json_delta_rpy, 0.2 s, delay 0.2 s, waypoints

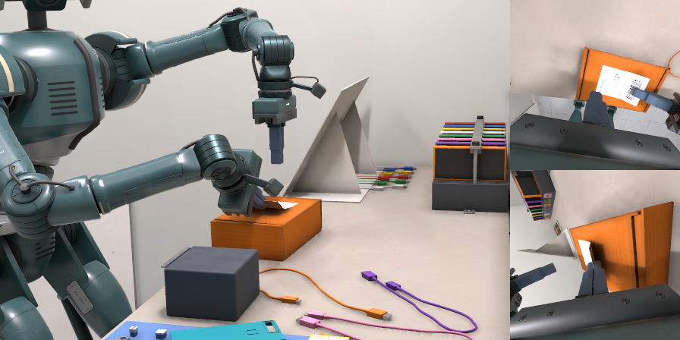R 518 0 91, -2 84 -55, 1 -55 -84, 0. L 508 110 154, 0 -1 -100, 5 -100 1, 0. Base. Camera 1143 -1318 432, -42 89 -19, 90 43 -3

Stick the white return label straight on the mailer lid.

{"right": {"position": {"x": 0.1, "y": -2.8, "z": -7.0}, "rotation": {"roll": -0.1, "pitch": 0.0, "yaw": 0.9}}, "left": {"position": {"x": 11.6, "y": -64.1, "z": -80.5}, "rotation": {"roll": 0.1, "pitch": -0.1, "yaw": 0.5}}, "base": {"forward": 0.4, "left": -0.2, "turn_left": 0.0}}
